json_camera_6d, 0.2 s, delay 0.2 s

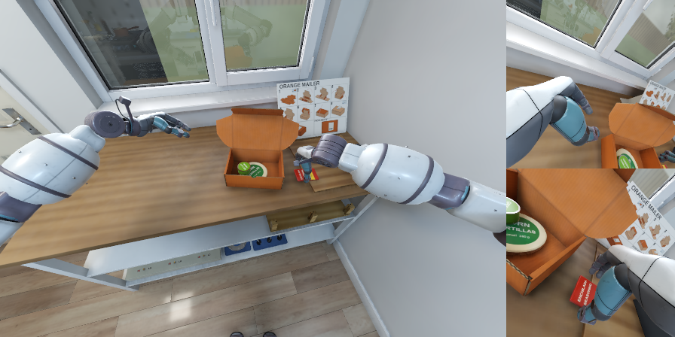R 225 8 764, 10 65 75, -9 -75 66, 83, tips 21 6 153, 30 110 155, 6 110 154. L -279 -155 697, 85 29 44, 20 59 -78, 18, tips 21 -31 153, 23 -85 155, 8 -54 93. Base. Head 0 48. Camera 621, 0 -67 -74
{"right": {"position": [0.225, 0.008, 0.764], "rotation": [-0.991, 0.135, 0.016, -0.091, -0.745, 0.661], "gripper": 0.083, "thumb": [0.021, 0.006, 0.153], "index": [0.030, 0.110, 0.155], "middle": [0.006, 0.110, 0.154]}, "left": {"position": [-0.279, -0.155, 0.697], "rotation": [0.489, -0.752, -0.443, 0.202, 0.591, -0.781], "gripper": 0.018, "thumb": [0.021, -0.031, 0.153], "index": [0.023, -0.085, 0.155], "middle": [0.008, -0.054, 0.093]}, "base": [0.000, 0.000, 0.000], "head": [0.000, 0.839]}

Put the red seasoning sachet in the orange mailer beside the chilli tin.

{"right": {"position": [0.217, 0.024, 0.779], "rotation": [-0.992, 0.128, -0.011, -0.104, -0.746, 0.658], "gripper": 0.082, "thumb": [0.021, 0.007, 0.153], "index": [0.030, 0.109, 0.155], "middle": [0.006, 0.109, 0.154]}, "left": {"position": [-0.279, -0.155, 0.697], "rotation": [0.489, -0.752, -0.443, 0.202, 0.591, -0.781], "gripper": 0.018, "thumb": [0.021, -0.030, 0.153], "index": [0.022, -0.085, 0.155], "middle": [0.009, -0.054, 0.093]}, "base": [0.000, 0.000, 0.000], "head": [0.001, 0.839]}
